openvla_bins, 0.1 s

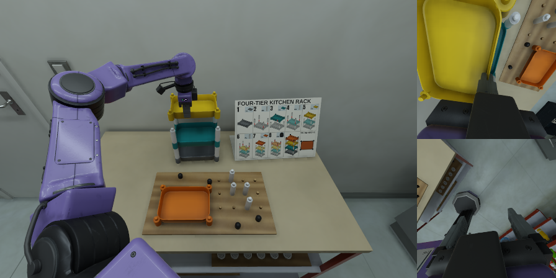R 556 259 103, 0 72 69, 79 42 -44, 94. L -90 -105 776, -1 67 74, 7 74 -67, 2. Base. Head 38 44. Camera 733, 0 -72 -69

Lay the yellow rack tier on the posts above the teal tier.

128 128 128 128 128 128 255 128 128 128 128 128 128 0 128 128 128 128 128
